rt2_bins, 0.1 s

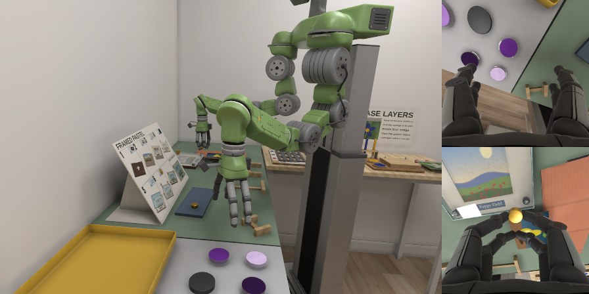R 403 -441 82, -7 4 -100, -44 -90 -1, 18, tips 18 -16 146, 18 18 146, -18 6 142, -18 -6 142. L 411 393 139, 0 0 -100, 17 -98 0, 126, tips 18 74 147, 18 -74 147, -18 -74 147, -18 74 147. Base. Camera 549 1036 478, -16 -95 -26, -99 15 4

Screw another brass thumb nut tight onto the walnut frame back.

0 126 123 128 128 129 131 248 128 128 128 128 128 128 128 128 128 128 128 128 128 128 128 128 128 128 0 128 128 128 128 128 128 128 128 128 128 128 128 128 128 128
